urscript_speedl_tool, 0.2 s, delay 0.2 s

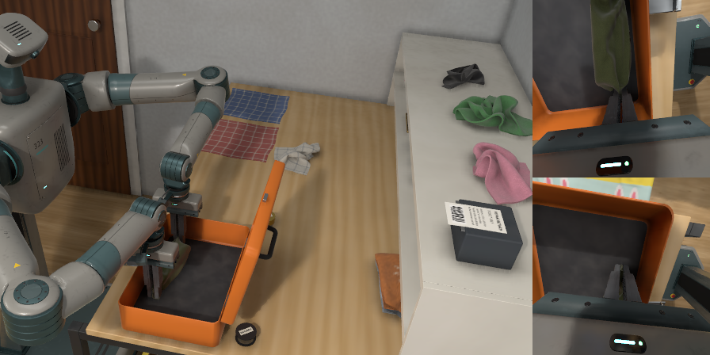R -225 1040 947, 0 100 0, -98 0 19, 8. L -188 1041 1149, 0 100 0, -98 0 18, 5. Base. Camera 1068, 4 57 82, 100 -6 0

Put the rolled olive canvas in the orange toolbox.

speedl(in_tool([0.000, 0.002, 0.001, 0.00, 0.00, 0.00]), a=5) # right
rq_move(243) # right
speedl(in_tool([0.000, 0.000, 0.000, 0.00, 0.00, 0.00]), a=5) # left
rq_move(255) # left
set_base([0.000, 0.000, 0.00])
